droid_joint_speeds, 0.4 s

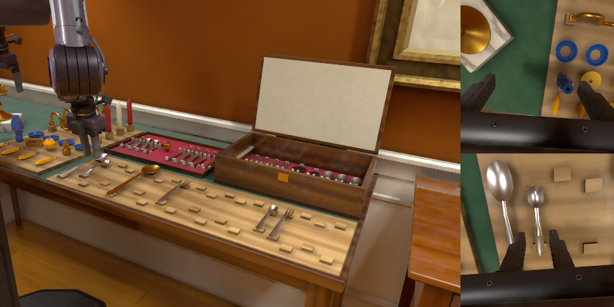R joints -27 30 -44 117 18 -72 34, 219 -107 72, 12 0 -99, -1 -100 -1, 31. L joints -27 -4 18 131 37 -97 -52, 295 362 205, 14 5 -99, 3 -100 -5, 110. Torso joints 918. Base. Camera -554 -937 495, 85 40 -36, 44 -89 5

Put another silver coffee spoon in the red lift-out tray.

[0.02, -0.09, 0.02, -0.25, -0.05, 0.16, 0.00, 0.72, 0.00, 0.00, 0.00, 0.00, 0.00, 0.00, 0.00, 0.00, 0.000, 0.000, 0.000, 0.000]
